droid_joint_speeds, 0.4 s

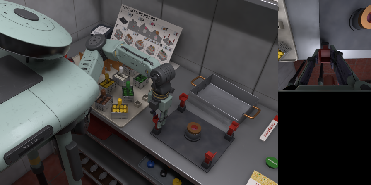R joints -34 102 71 130 -112 -96 83, 510 -189 93, 0 -1 -100, -3 -100 1, 29. Torso joints 618. Base. Camera -165 -603 945, 59 45 -66, 64 -77 4

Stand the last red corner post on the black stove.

[0.00, -0.01, 0.02, 0.01, 0.02, 0.01, -0.01, 0.83, 0.000, 0.000, 0.000, 0.000]
